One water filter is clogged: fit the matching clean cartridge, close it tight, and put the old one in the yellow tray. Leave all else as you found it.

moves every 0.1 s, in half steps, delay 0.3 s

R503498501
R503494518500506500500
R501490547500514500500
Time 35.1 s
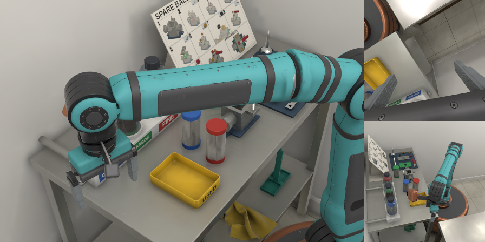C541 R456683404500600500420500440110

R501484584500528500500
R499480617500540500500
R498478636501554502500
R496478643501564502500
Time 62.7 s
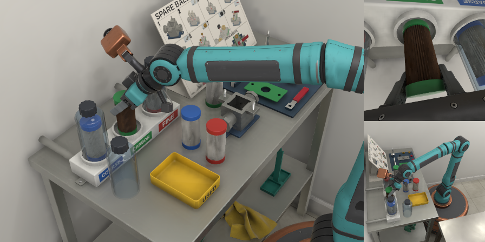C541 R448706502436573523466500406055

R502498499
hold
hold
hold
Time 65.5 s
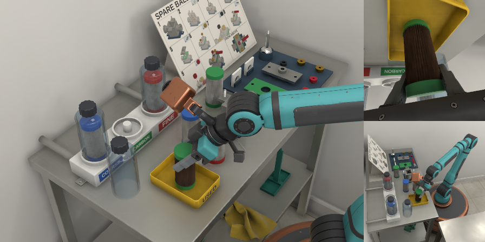C541 R489717459431572508489500401055

hold
hold
hold
R512486497
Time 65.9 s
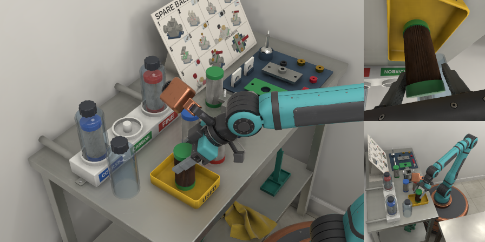C541 R489717459432572508489500401080

R530466495
R558440499500506500500
R579418510500514500500
R591412535499522498500
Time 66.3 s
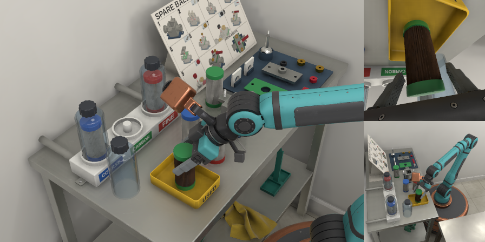C541 R491716459432573508488500401080

R589420568499530498500
R576442601499536498500
R559464627501542497500
R546484643501546497500
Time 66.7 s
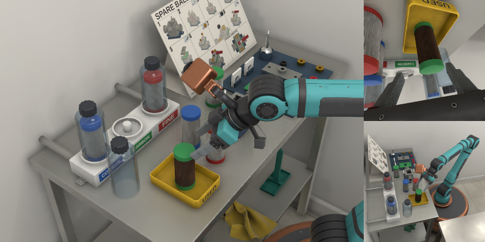C541 R505702464433573515478499403080

R536492651501548497500
R534498652501548497500
R533500655501548497500
R535500654501546497500
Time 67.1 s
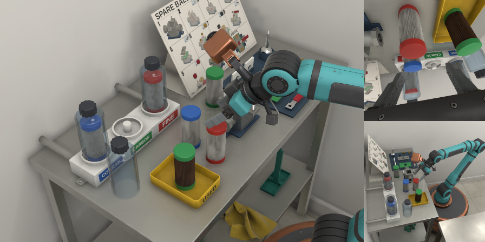C541 R515697487439574530454499411080

R535498654501544497500
R532502647501540497500
R526508638501534497500
R515516614501526497500
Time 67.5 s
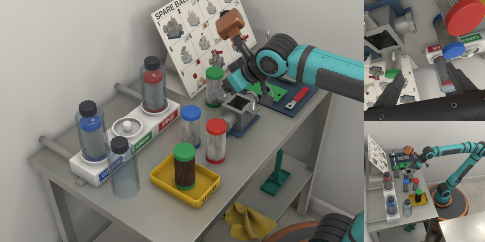C541 R521697513450574545432498427080

R501526585502518499500
R495526553502512499500
R495518526
R499506509
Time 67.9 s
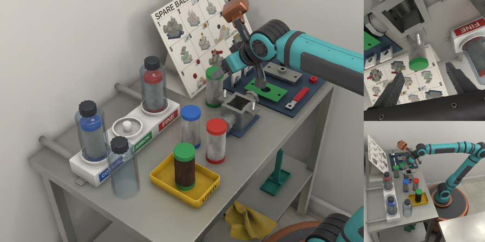C541 R524699534459575552421499439080

hold
hold
hold
hold
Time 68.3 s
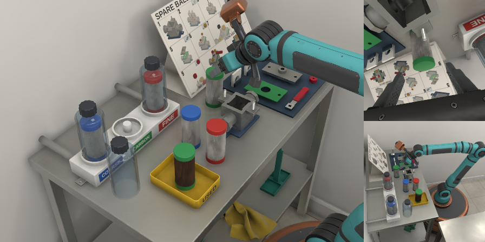C541 R523701537461575553419499441080

R499498498
hold
R499500498
hold
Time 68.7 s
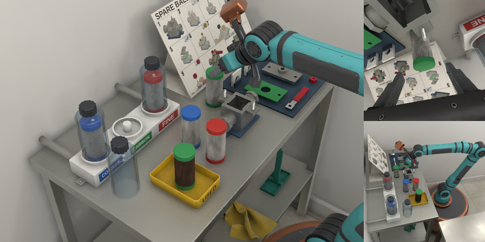C541 R523701537461575554419499441080

hold
hold
R498512516500486500500
R491528532500472500500
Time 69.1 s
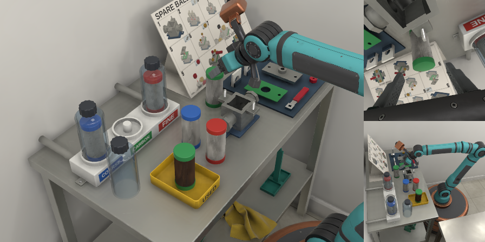C541 R523702537461575554419499441080

R481548544502462499500
R470558544502462499500
R464558540501472502500
R464554534
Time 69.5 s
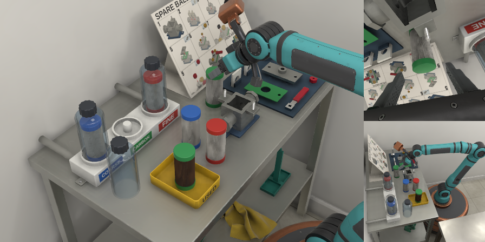C541 R521706541454575548427500431080

R469542525
R479532517
R488516509
hold
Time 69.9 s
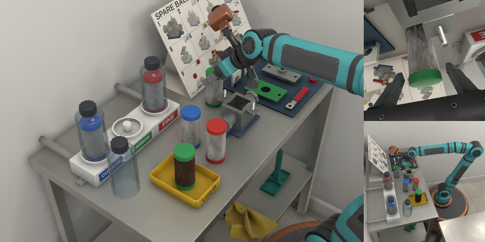C541 R515716548448575542436499423080

R500500500
hold
hold
R501498497502500499469
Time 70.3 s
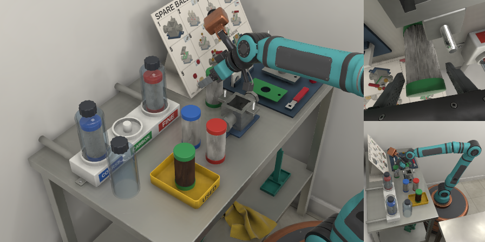C541 R513718549448575542436499423080

hold
hold
hold
hold
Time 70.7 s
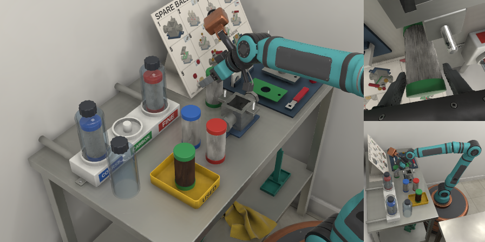C541 R513718549448574543436500423055

R500498500500500500494
hold
hold
R501498497
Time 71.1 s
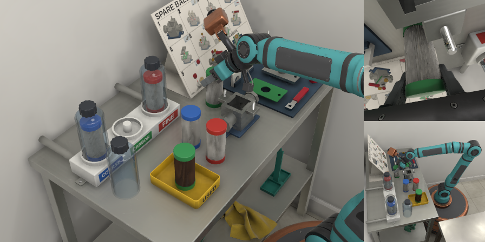C541 R513718549449574543436500423055

hold
R501482497
R502452499
R500414494500498500500
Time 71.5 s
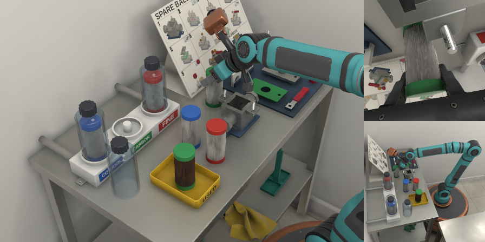C541 R513718549449574543436500423055

R495382487500496500500
R485370467500494500500
R471374443500490500500
R456396416501488502500
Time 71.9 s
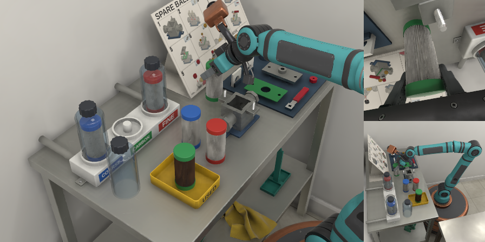C541 R513707548448575542437500422055

R444422395501486502500
R436446381499486503500
R432458372498484501500
R426470372498482501500
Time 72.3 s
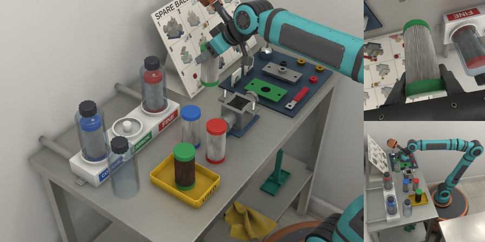C541 R506688536446575539442501419055

R415476377500482500500
R402486388500482500500
R387494403499482503500
R374508425499484503500
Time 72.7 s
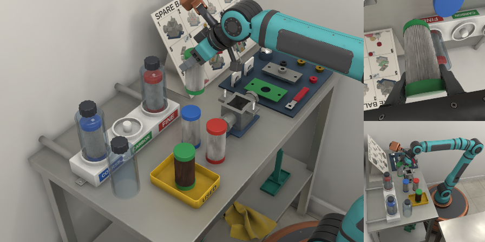C541 R493682515443575534450501414055

R364516448499484503500
R361528473498486501500
R362536494498486501500
R380548506500488500500
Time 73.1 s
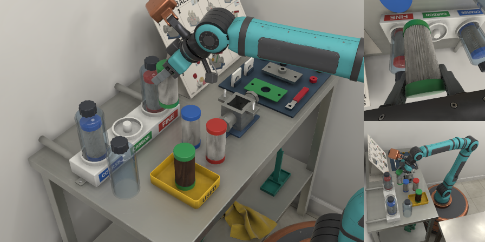C541 R473682501440574529458501409055

R410556512501490502500
R443558509
R474550506
R493536503
